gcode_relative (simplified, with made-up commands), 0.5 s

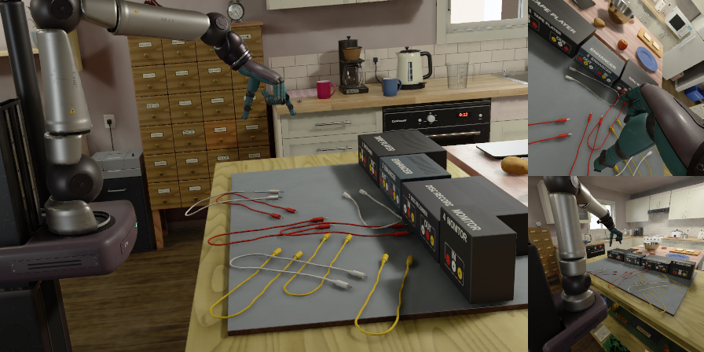R 493 191 296, 0 0 -100, 100 0 0, 72, tips 15 -12 123, 15 105 124, 6 44 75, -10 40 67, -22 38 62. Base. Camera 437 -1214 547, 2 96 -28, 100 -4 -8

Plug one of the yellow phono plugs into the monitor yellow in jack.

G91 G1 X20.0 Y-27.1 Z-18.5 A1.9 B-0.2 C-2.0 S40.8
M100 (thumb) 0.3 20.4 -5.2
M100 (index) -0.3 -24.7 -12.4
M100 (ring) 0.0 0.6 -0.9
M100 (little) 0.7 1.2 -0.8
